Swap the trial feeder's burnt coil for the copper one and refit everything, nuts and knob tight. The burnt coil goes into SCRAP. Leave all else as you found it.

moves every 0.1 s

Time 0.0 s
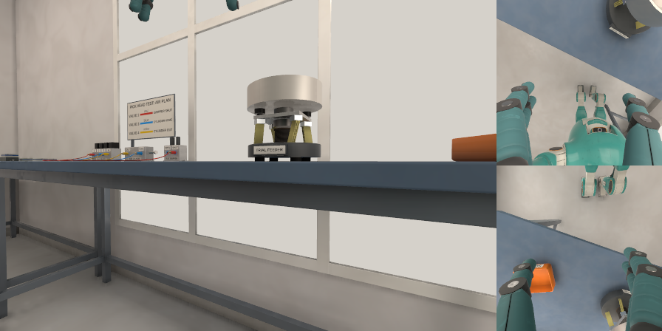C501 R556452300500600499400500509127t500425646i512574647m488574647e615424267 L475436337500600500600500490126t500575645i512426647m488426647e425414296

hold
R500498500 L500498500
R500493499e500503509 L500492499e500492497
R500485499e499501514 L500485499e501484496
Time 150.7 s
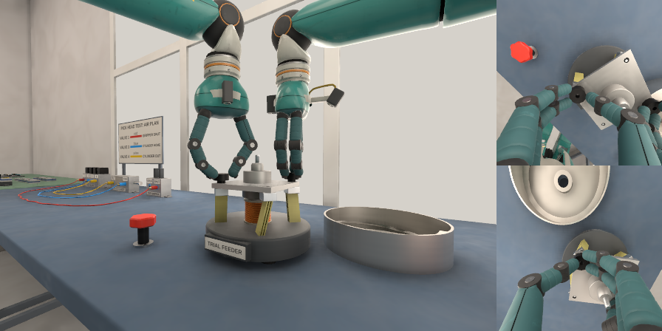C501 R520502349502600501464502407007t500491640i512513645m488517646e572452296 L489501342500600500594500533020t500518644i512481646m488482645e427438302

hold
hold
Rt500518490i500483492m500479491 L499501501500476500500i500501499
R499501501t500505498i500495498m500494498 L498501502500452500500i500502499
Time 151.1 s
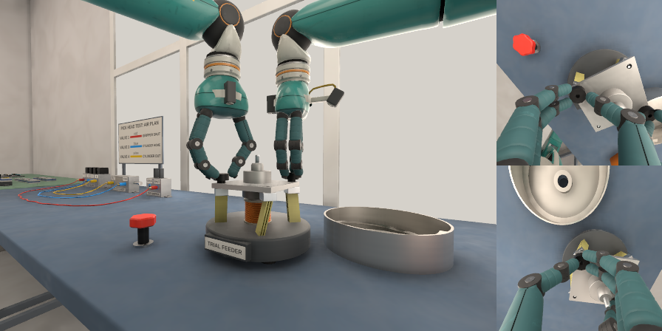C501 R520502349502600501463501407007t500491640i512513645m488517646e572452296 L489501342500600500584500554020t500519644i512481646m488482645e427438301

Rt500499500i500501500m500501500 L498501502500442500500e503490496
Rt500498500i500502500m500502500 L498500502500442500500i500501500
Rt500497501i500502500m500502500 L499500501500441499500i500499500
R499499500t500497501 L499501500500441500500t500499501i500502501m500498501e503490495
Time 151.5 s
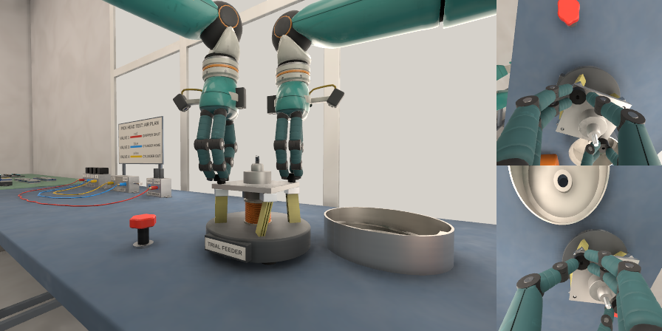C501 R520502349501600501464501407011t500490640i512516645m488520647e572453296 L488501342500600500514500599020t500519644i512482646m488482646e428434300

R499490500 L499501500499442500500t500496499i500504499m500503499
R500481500t500495501i500503500m500503500 L499502500499446500500t500482493i500515495m500515495
R503478500t500484503i500514500m500511500 L499502500500465500500t500470483i500524489m500526489
R509482498t500482504i500515501m500511500 L500501500500487500500t500470482i500524488m500526488
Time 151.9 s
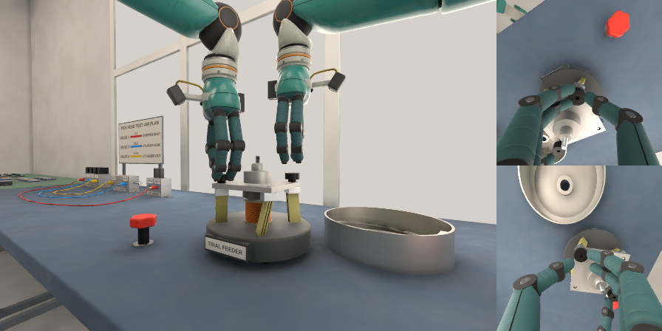C501 R520496348501600500464501407020t500484641i512519645m488523647e571450296 L488502342500600500455500589014t500516644i512486645m488483645e429431298

R525494496t500484504
R540507493t500491502e539502491 Lt500470482i500523488m500525488
R550524491t500495501m500502500e548509488 L501500500e501497498
R553534491i500502500e550516485 Li500524488
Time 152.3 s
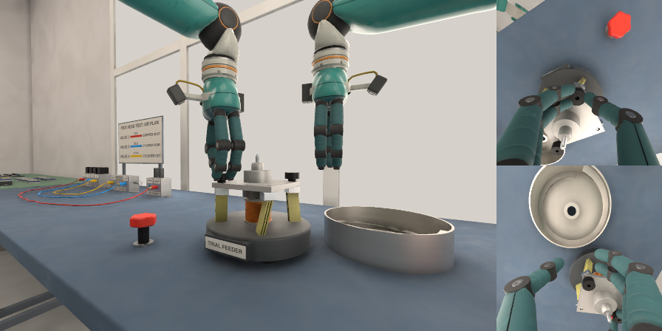C501 R538500345501600500464501407046t500468645i512531646m488532647e585450292 L488502342500600499453501588013t500515643i512486645m488484645e430430298

R549538491e545519484
R542536492e536517485
R530527494e524510488
R520518497
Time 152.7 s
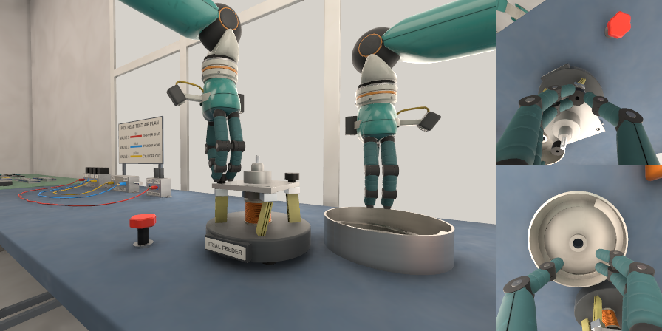C501 R553514342501600500464501407048t500468645i512532646m488532647e601458286 L488502342500600499453501588013t500515643i512486645m488484645e430430298

R510508499
hold
hold
hold
L501500500501514500500
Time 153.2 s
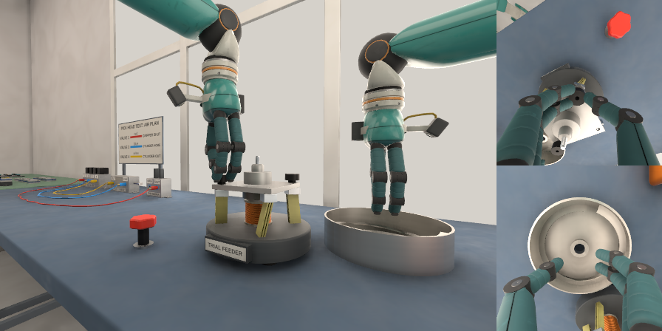C501 R555515342501600500464500407048t500467645i512532646m488532647e603458285 L488502342500600499453501588013t500515643i512486645m488484645e430430298

L501500500501529500500
L501500500500535500500
L501500500500535500500
L501500500500535500500
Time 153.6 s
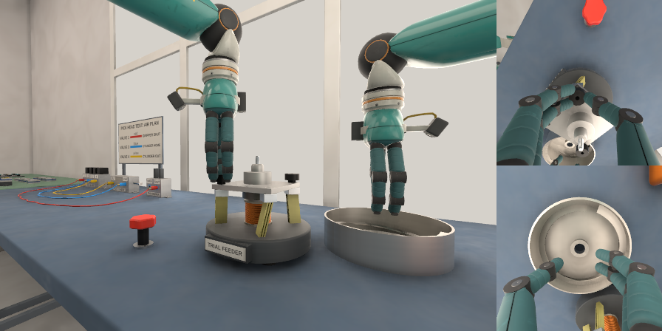C501 R555515342501600500464500407048t500467645i512532646m488532647e603458285 L488502342500600499498501600013t500515643i512486645m488484645e429433299

L501500500501536500500
L501500500501536500500
L500500499500534500500
L500500500500526500500
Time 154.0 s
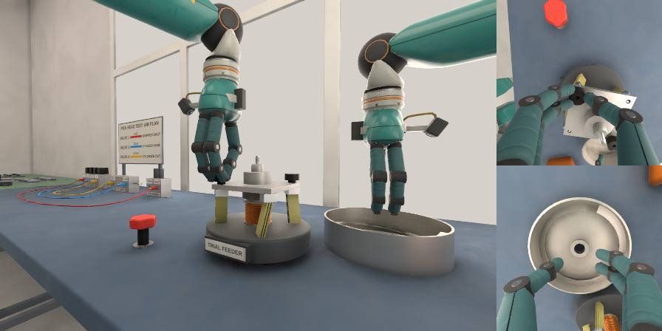C501 R555515342501600500464500407048t500467645i512532646m488532647e603458285 L488502342500600500546500589013t500515643i512486645m488485645e427436300

L500500500500518500500
L500500500500497500500
hold
hold
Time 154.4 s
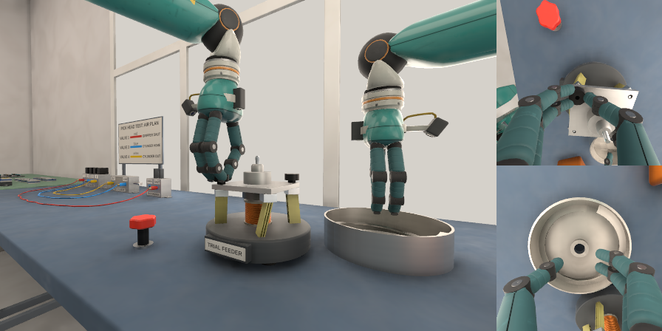C501 R555515342501600500464500407048t500467645i512532646m488532647e603458285 L489502342500600499551501586013t500515643i512485645m488485645e427437301

hold
hold
R500509500 Lt500477488i500519492m500519492
R500519500 L500499500t500492497i500507498m500507498
R500529501 Lt500501500i500499500m500499500
